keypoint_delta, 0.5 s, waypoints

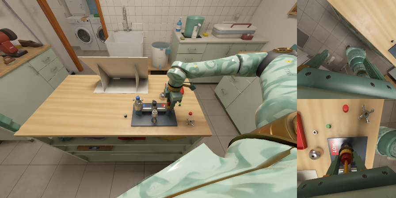R 123 441 354, 0 100 0, 18 0 -98, 40. L -430 257 99, 0 100 0, 89 0 45, 110. Base. Head -27 48. Camera 538, 0 75 67, 100 0 0

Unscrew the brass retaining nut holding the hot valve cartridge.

R500500499463501457536501545 L500500500 B500500500
